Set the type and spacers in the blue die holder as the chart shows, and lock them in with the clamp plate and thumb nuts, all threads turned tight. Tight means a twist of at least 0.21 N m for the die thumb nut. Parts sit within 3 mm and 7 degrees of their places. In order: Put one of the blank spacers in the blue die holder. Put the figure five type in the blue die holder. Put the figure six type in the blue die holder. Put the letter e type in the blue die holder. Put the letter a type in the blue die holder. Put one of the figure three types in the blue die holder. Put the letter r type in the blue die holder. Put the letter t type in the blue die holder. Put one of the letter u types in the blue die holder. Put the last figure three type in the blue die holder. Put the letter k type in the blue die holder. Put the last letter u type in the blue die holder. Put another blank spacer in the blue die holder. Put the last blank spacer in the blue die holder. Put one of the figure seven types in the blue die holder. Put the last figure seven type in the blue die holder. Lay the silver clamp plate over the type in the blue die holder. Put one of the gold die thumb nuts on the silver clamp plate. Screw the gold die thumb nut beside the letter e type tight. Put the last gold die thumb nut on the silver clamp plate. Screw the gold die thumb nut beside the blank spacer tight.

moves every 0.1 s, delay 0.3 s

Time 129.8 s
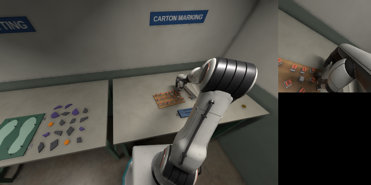C548 R589665415500600501500499600027t521533676i521600678m509562606r486557594l470556584e557544303

R503502504t500511500i500490500
R502503503t500511500i500489500
R500502500t500503500i500497500m500500499
R499502499i500499500m500501500
R500503499t500498500i499500500
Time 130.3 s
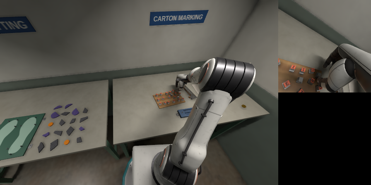C548 R590666417500600501500499600017t521540676i522594678m509561606r486557594l470556584e558545304

R500506499t500503499i500495499m500500499r500500499l500500499
R500508499t500501500i500498500m500499500r500500501l500500501
R500509499m499500500r500500501
R500508499t500503500i500497500m500500499r500500499l500500499
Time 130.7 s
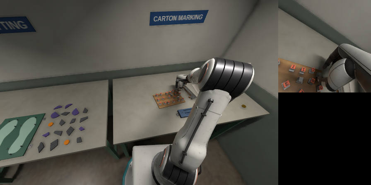C548 R590668417500600501500499600015t521541676i521591678m509562605r486557594l470556584e558546305

R499506499t500503500i500499500m500501500r500500499l501500500
R499504499i501497499l500500499
Rt500500501i500499500m499500501r500500501l500500501
Rt500503501i501497501
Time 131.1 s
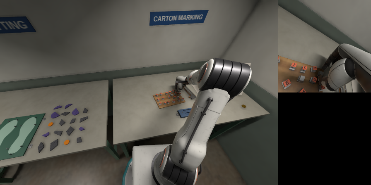C548 R590672417499600501500499600010t521543676i522587678m509562604r486557593l470556584e559547307

Rt500504500i500498501
Rt500506500i500496500
Rt500506500i500494500m501500500
hold
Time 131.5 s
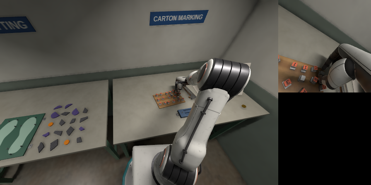C548 R590673417500600501500499600007t521546677i523585678m508562605r486557594l469556585e559547308

Rt500501500i500499500
Rt500505498i500496498m500500499r500500499l501500499
Rt501509497i501493497m500500496r500500496l501500496
R500498499t501511496i502490496m500499495
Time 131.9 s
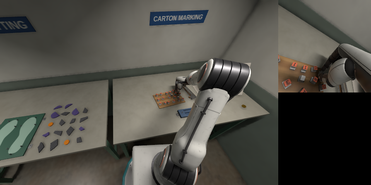C548 R590673417500600501500499600000t521550677i523581679m509562605r486557594l469556585e559547308

R500493499t501510497m500500495r500500496l501501496
R500486498i502490497m500500495r500500496l501501496
R500477493i501490497m500500496r500500496
R500472485500499500500m500500496r500501496l500501497
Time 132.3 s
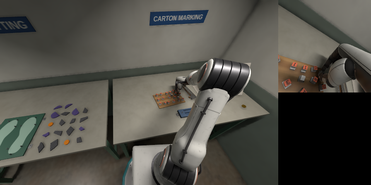C548 R590672417500600501500499600000t522552676i523581678m509562601r486557590l470556581e559547308

R501473469500498500500m500500496r500501496l500501497
R502480453499498500500
R503487445499498500500m500500496r499501496l500501497
R503493443499497500500m500500496l500501497
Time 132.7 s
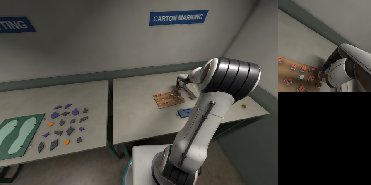C548 R590662412500600502499498600000t521551676i523581678m509562596r486557586l470557577e557543302

R503498442499497501500
R502501441498497501500m500501497r500502498l500501498
R502505443498497501500
R502509445
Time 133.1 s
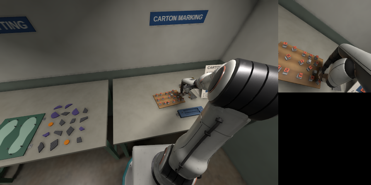C548 R592657389501600503495497600000t521551676i523581678m509562591r486558581l469559573e552536285

R502515456498498501500m500501499r499502499
R501521469498498500500
R501520483
R501515495498499500500
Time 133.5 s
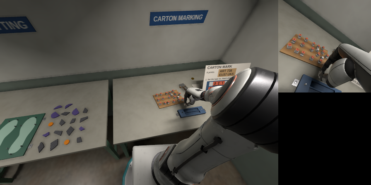C547 R593660365500600503492497600000t521551676i523581678m509563589r486560580l469560572e546532272

R500508499
hold
hold
hold
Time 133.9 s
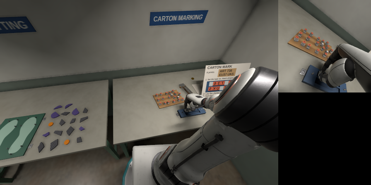C548 R593667359500600502490498600000t521551676i523581678m509564589r485561579l469560572e547533272

hold
hold
R500500500
hold
R500500500
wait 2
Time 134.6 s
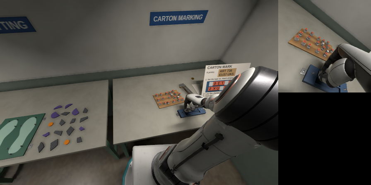C548 R593667359500600501490499600000t521551676i523581678m509564589r485561579l469560572e548533273

R500501501
R501502502500500501500
R502503503501500502500
R502503503
R501504501501500501500
R500503500
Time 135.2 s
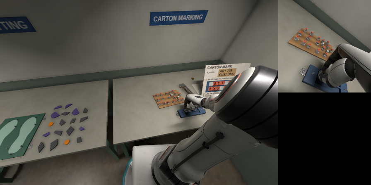C548 R593668360499600501490499600000t521551676i523581678m509564589r485561579l469560572e549533274

R500504501
R501504501
R501504500
R499504499
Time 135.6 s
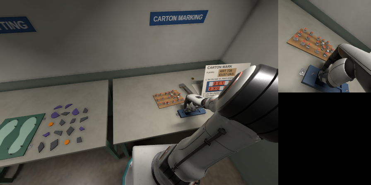C548 R594670361497600503490497599000t521551676i523581678m509564589r485561579l469560572e551534276

R497503499
R496500499
hold
R500499500
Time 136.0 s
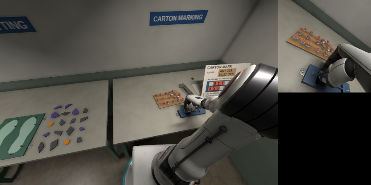C548 R594672361497600503490497599000t521551676i523581678m509564589r485561579l469560572e552534277

hold
Rt500507498i501493498
Rt500502499i500498499
Rt500499500i500501500
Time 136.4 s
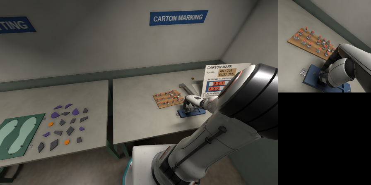C548 R593672361498600503490497599000t521551676i523581678m509564589r485561579l469560572e552534277

Rt500499500i500501500
Rt500498500i500502500
Rt500498500i499502500
hold
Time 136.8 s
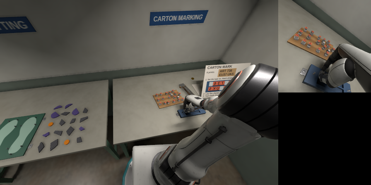C548 R593672361498600503490497599002t521550676i523582678m509564589r485561579l469560572e552534277

Ri500502500m500500503r500499502l500499502
Rm500498507r500498506l501498505
Rm500495508r501498505l501495506
Rm499499506r501498509l500499506
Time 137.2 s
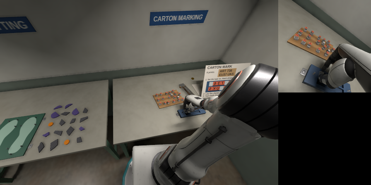C548 R593672361498600503490497599005t521548676i522583678m509564589r485561579l469560572e552534277

Ri499500500m499500503l500499503
Rm500500503r500499506l501500502
R500498500m500500503l501500502
R500493500m500500503r499500503l501500502
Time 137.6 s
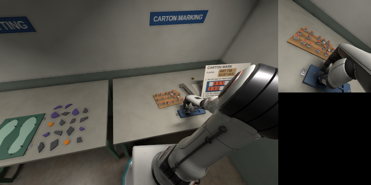C548 R593672361498600503490497599004t521548676i523585678m509560597r486558586l469556578e552534277

R497486500500499500500t501496500i500503500m500500503l500500502
R488478503499496500500t500491500i499509500m500500503l500500502
R477473507499492499500t500486500i499514500m500500503r500500501l500500502
R464475513499489499500t500488500m500501503l501500502
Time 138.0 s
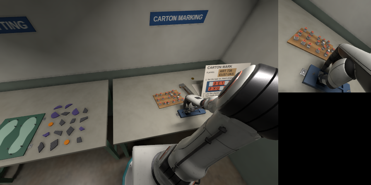C548 R593670361498600503490497599005t521548676i522586678m509561600r486557593l469556581e550533275

R454482515499487500500
R449489517500486501500l501499501
R448495518500486501500
R449501517500486501500
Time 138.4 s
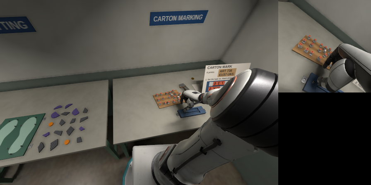C547 R584660364499600502480498598023t521535677i521598678m509561604r486557594l469556583e544532271

R450505517500486500500
R455510515501487501500
R463513512501488501500
R475515508501491501500
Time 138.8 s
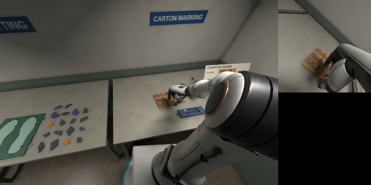C548 R561658372500600500459500591027t521533676i521600678m509562605r486557594l470555584e541532270

R487513504501496502500
R495508501501498502500
hold
hold
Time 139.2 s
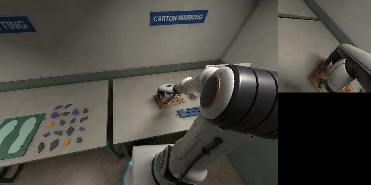C548 R546663377501600500444501583027t521532676i521600678m509562605r486557594l470555584e542533277

hold
hold
hold
hold
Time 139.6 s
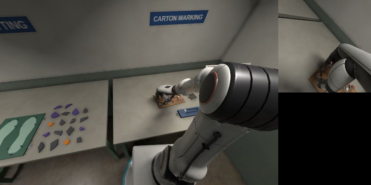C548 R544665377499600501443499582028t521532676i521600678m509562605r486557594l470555584e543533279

hold
R502501501500501500500t500504500i500496500
R504502503t500509500i500491500
R503503503t500502500i500498500
R501503501t500505499i500494499m499500499r500500498l500500499
R500502499t500502500i500496500m499500501r500500499l500500501
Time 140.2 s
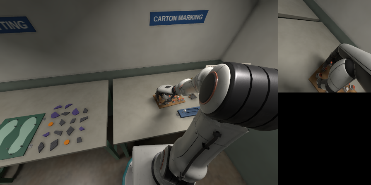C548 R544665378499600501443499582027t521533676i521599678m509562605r486557594l470555584e543533279

R500502499i500495500
R500505500t500502500i500496500m500500501r500500501l500500501
R500508500t500504500
R500508499
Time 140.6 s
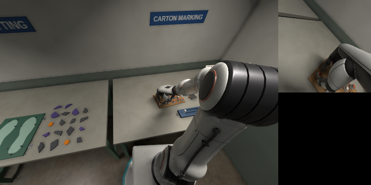C548 R545667378499600501443499582016t521540676i522592678m509562605r486557593l470555584e544534281

R500506499t500499500
R500505499t500502499i500495499m500500499r500500499l501500499
R500503499t500501500i500498500m500501500r500500501l501500500
R500502499t500503500i501496500m499500500r500500501
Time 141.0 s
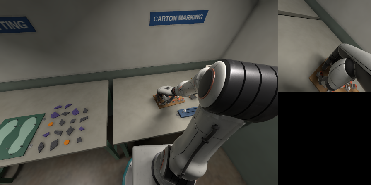C548 R545670378499600500443499582011t522543676i522589678m509562605r486557594l469555585e544534283

Rt500502501i501497501r500500501
Rt500503500
Rt500504500i500496500m501500500
Rt500504500i500494500m501500500
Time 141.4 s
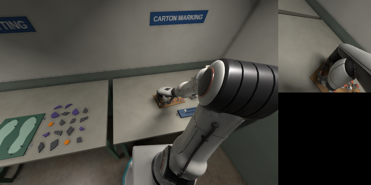C548 R545672378499600501443499582009t522544676i522586678m509562605r486557594l470555585e545534284

Rt500504500
Rt499500500i500498499r500500499
Rt500504499i501495498m500500498r500500498l500501498
Rt500508497i501492496m500499495r500500496l501500496
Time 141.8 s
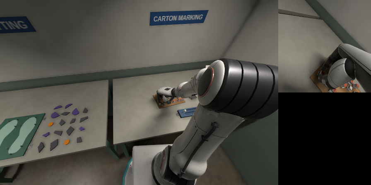C548 R545672378499600501443499582003t522548677i523581679m509562605r486557594l470555585e545534284

R500498500t501510497i501491497r500500496l501500496
R500492500t501511497i501491497m500500495r500500496l501501496
R501486499500501500500m500500495r500500496l501501496
R503479497500506500500r500500496
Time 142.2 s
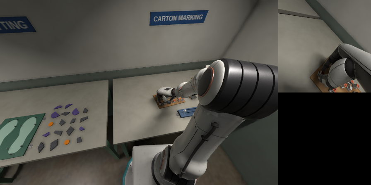C548 R545672378499600501443499582002t521548677i523579678m509562603r486557592l470556583e545534284

R507476496500512500500t501509498i502490497m500500496r500501496l500501497
R514479492500520500500m500500496r500501496l500501497
R521483489500527500500
R522489488500527499500m500500496r499501496l500501497
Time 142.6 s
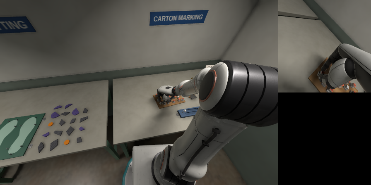C548 R546666378499600501447499585000t522549676i523580678m509562597r486557587l471556578e543533279

R522493489500525499500
R520496490499522499500m500501497l500501498
R516497491499518499500m500502498r500502498l500501498
R513498493499515499500
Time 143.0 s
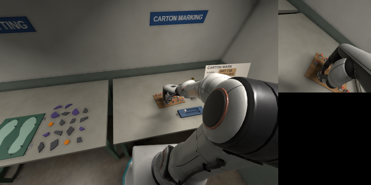C547 R554659374499600501480498598000t521549676i523579678m509562593r486558583l470558575e538531265

R512500493499513499500
R513499494499513498500m500500499r499502499
R513499494499513498500
R512500494500512499500
